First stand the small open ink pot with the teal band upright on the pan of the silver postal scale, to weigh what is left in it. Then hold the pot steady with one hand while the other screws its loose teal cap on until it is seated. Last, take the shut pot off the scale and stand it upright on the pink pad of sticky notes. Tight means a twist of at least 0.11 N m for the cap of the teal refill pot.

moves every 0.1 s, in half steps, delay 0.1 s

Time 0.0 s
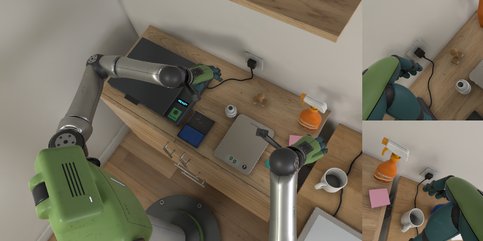C565 R540764325499600500579501561096t515488623i521606624m504606625r487607622l472604602e511748232 L468771395500600500421500439096t515512623i521394624m504394625r487393622l472396602e371745413

hold
Lm500502500
Li498500500m500519499r500511501l500502501
Li496500500m500544485r500542494l502524507
Li495500500m502555462r502564467l506554496
Lm502542456r503552448l507562468
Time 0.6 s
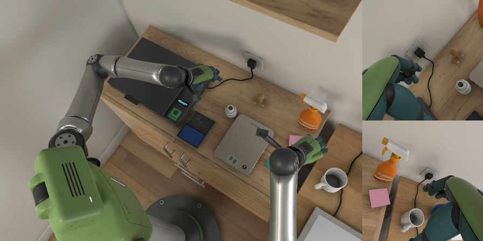C565 R540764325499600500579501561096t515488623i521606624m504606625r487607622l472604602e511748232 L468771395500600500421500439081t515512623i517394624m504438610r488436614l474422609e371745413

Li498500500m502518468r502524456l504538454
Ll502512463
Lm500501494r500500495l500500484
Lm500500496r500499495l501500494
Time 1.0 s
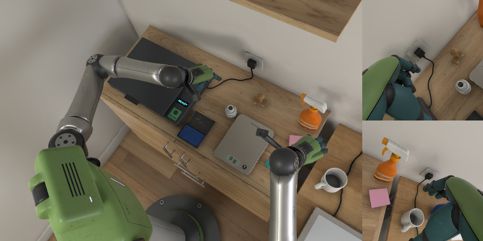C565 R540764325499600500579501561096t515488623i521606624m504606625r487607622l472604602e511748232 L468771395500600500421500439072t515512623i516395624m506456578r490460570l479461562e371745413

Rm500498500 Lr500500498l501500498
Ri498500500m500481499r500489501l500498501 Lr500500498
Ri496500500m500456485r500458494l502476507 Lr500500499
Ri495500500m502444462r502436467l506446496
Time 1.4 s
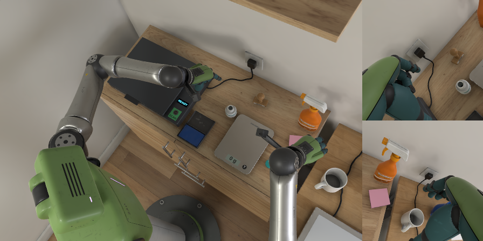C565 R540764325499600500579501561092t515488623i519606624m504585623r487591622l472598605e511748232 L468771395500600500421500439072t515512623i516395624m506456575r490460568l479461560e371745413

Rm502458456r503448447l507439468
Ri498500500m502482468r502476456l504462454 Lr500500499
Rl502488463
Rm500499494l500500483
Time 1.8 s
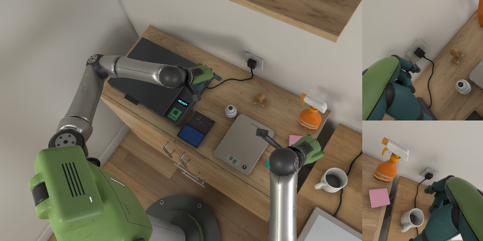C565 R540764325499600500579501561072t515488623i516605624m506544579r490539571l478539565e511748232 L468771395500600500421500439072t515512623i516395624m506456575r490460567l479461560e371745413

Ri500499500m500500496r500501495l501500494
R498512501504500503500t500506501i500494501 L504508503497500499500t500494501i500505501
R492530502508498507500t500511501i499489501 L509522505496500495500t500489501i500511501
R486552502515496513500t500512501i499485501 L518538509492502493500t500489501i500511501
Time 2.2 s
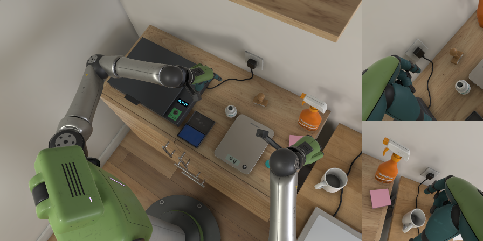C565 R540767326497600502579501561063t515493624i515599625m506544575r490540566l479539559e510750230 L469774395502600498421500439063t515507624i516400625m506456575r490460567l479461560e370746412

R481572502522496518500t500513500i500486500 L524552513488502493500t500487500i500512500
R479586501526496521500t500513500i500487500 L528564513486502489500t500498500i500503500l500500499
R477592502527494525500t500513500i500489500 L531574514485502487500t500488501i500513501m500500498r500500498l500499498
R478594504527494525500t500506500i500494500 L530576517483502488500t500496500i500504500m500501500r500500499l500499500
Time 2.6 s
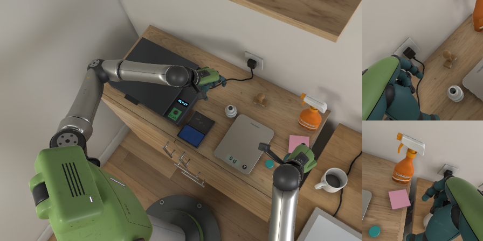C565 R534785327481596520577502564038t515509624i515582625m506544575r490540566l479539559e505763222 L475787398509599488419500441048t515497625i516411625m506456574r490460566l479461559e369753411

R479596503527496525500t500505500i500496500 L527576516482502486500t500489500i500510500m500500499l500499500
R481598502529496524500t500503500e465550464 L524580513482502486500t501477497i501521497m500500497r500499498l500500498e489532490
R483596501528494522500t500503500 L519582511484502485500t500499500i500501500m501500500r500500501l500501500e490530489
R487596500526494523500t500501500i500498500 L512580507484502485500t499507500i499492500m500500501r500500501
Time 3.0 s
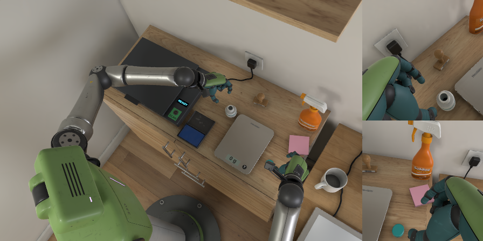C565 R529806329463585538574501568032t515514624i515578625m506544575r490540566l479539559e497774214 L481804400517595474418499442021t516478624i516429625m506456572r490460564l479461558e367760408

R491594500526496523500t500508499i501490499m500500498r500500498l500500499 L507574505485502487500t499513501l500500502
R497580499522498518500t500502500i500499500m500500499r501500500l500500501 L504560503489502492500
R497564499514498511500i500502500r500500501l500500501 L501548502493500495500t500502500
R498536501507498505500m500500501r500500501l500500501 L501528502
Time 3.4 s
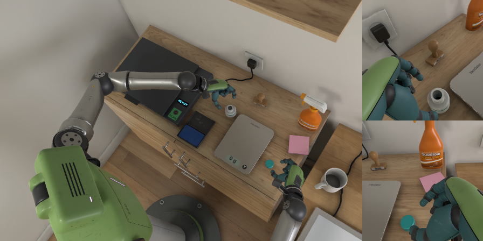C565 R528823329452572550572500570027t515518624i515575625m506544574r490540566l479539560e490783215 L483818401523591466417500443041t515491625i515415625m506456574r490460566l478461560e366766406

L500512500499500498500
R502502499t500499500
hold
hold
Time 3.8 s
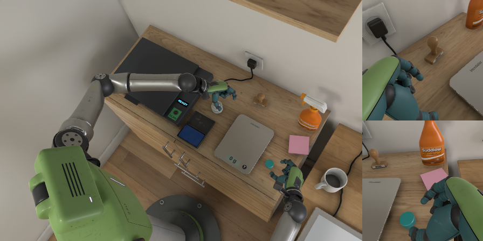C565 R527825329450571551571500570029t515517624i515577625m506544574r490540566l479539560e490784216 L483819401524591465417500444041t515492625i515415625m506456574r490460566l478461560e366766405

hold
L498500501
L487498506501506502500
L475498512503510501500
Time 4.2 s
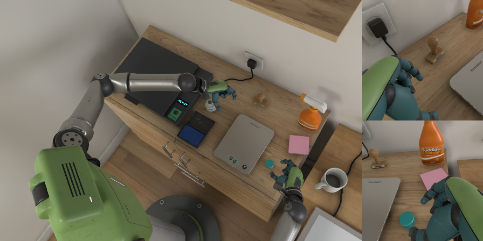C565 R527825329450571550571500570029t515516624i515577625m506544574r490540566l479539560e490784216 L482819401523591465416500445041t515492625i515415625m506456574r490460566l478461560e365766406

L458498520505516502500
L447498523506520504500
L442498528506522504500
L444498527506522504500
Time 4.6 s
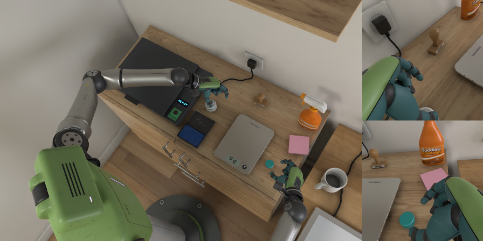C565 R527825329450571550571500570029t515516624i515577625m506544574r490540566l479539560e490784216 L471819406516593467410501457041t515492625i515415625m506456574r490460566l478461560e357761408

L455498522504518503500
L467500514504514503500
L482500509
hold
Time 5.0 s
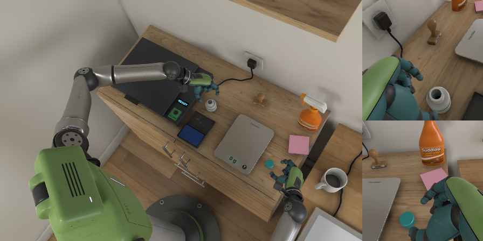C565 R527825329450571550571500570029t515516624i515577625m506544574r490540566l479539560e490784216 L463819410511594468406500467041t515492625i515415625m506456574r490460566l478461560e352758409

hold
hold
R491512509 L503512492
R484524518 L506526484
R478532524 L507534481
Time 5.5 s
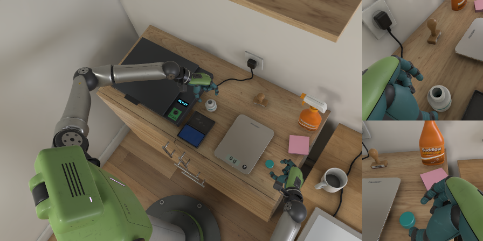C565 R526826330450571550571500570029t515516624i515577625m506544574r490540566l479539560e489786217 L463821409511594468406500467041t515492625i515415625m506456574r490460566l478461560e352759408

R476536525 L506536484
R481530520 L504530489
R486520513 L503522492
R493508508 L502512495
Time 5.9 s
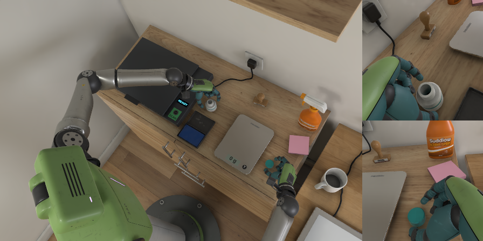C565 R522833335450571550571500570029t515516624i515577625m506544574r490540566l479539560e487789221 L464828406511594468406500467041t515492625i515415625m506456574r490460566l478461560e354762407

hold
R500500500
hold
Rt500503500i500498500 Lt500498500i500503500
Rt500505500i500496500 Lt500496500i500505500
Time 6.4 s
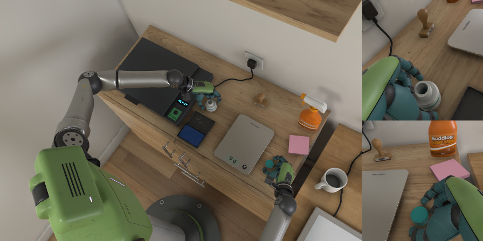C565 R521834336450571550571500570029t515517624i515577625m506544574r490540566l479539560e487789221 L465829406511594468406500467041t515491625i515415625m506456574r490460566l478461560e354762407

Rt500505500i500496500 Li500505500
Rt500504500i500496500 Lt500497500i500505500
Rt500504500i500496500 Lt500497500i500505500
Rt500504500i500496500 Lt500497500i500505500
